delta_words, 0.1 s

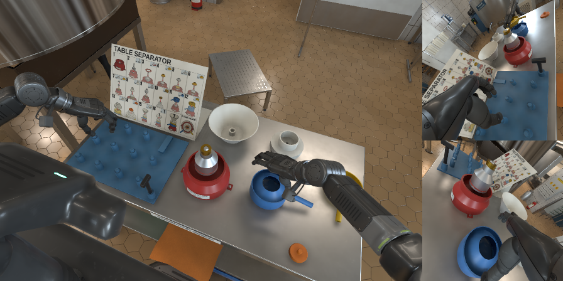R 204 719 383, -2 100 3, -61 -3 79, 96, tips 15 -36 106, 21 130 107, 4 130 108, -12 131 104, -30 124 84. L -349 616 511, 0 100 1, -92 0 -38, 42, tips 15 -18 125, 23 -75 126, 6 -75 125, -10 -40 66, -22 -39 59. Base. Camera 810, 1 79 61, 100 -1 0

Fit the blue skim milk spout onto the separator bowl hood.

R right 1 down 8t500500500i500500501m500500500r500500500l500500499 L right 0t500500499i500500500m500500500r500500500l501500499 B500500500
